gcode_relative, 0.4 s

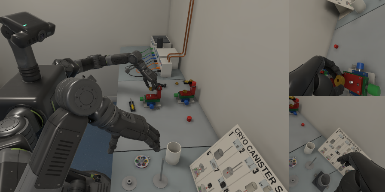R 381 -306 358, 0 0 -100, 98 20 0, 96, tips 15 -12 123, 21 106 124, 4 106 125, -13 107 122, -28 104 102. L 509 347 132, 17 18 -97, -73 69 -1, 21, tips 15 -29 124, 24 -65 126, 6 -66 125, -10 -42 56, -22 -42 51. Base. Camera 382 -626 746, 7 82 -57, 100 -8 2

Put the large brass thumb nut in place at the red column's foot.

T1 G91 G1 X1.1 Y-0.3 Z-0.4
T2 G91 G1 X0.1 Y0.8 Z-21.4 A0.1 B0.4 C-0.8 S6.8
